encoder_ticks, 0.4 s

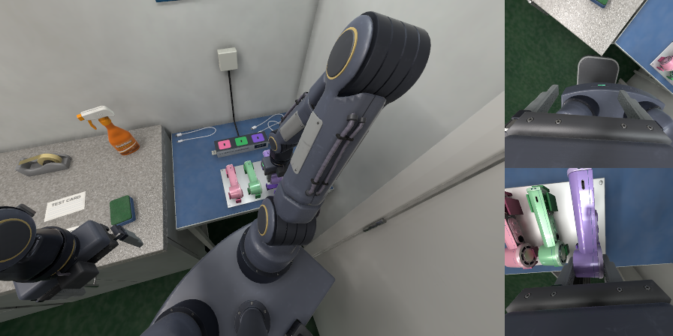R joints 40 6 -5 139 -33 25 14, 215 -372 89, 0 0 -100, -50 -87 -1, 45. L joints -35 -6 4 121 -15 78 45, 251 124 309, 0 0 -100, 2 -100 0, 110. Torso joints 536. Base. Head -45 58. Camera 20 -49 736, 38 -38 -85, -71 -71 0
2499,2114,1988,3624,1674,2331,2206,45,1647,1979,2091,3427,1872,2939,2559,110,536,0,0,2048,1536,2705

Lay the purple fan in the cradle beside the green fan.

2501,2227,1965,3626,1506,2231,2371,35,1647,1979,2090,3430,1871,2936,2559,110,537,0,0,2048,1537,2704
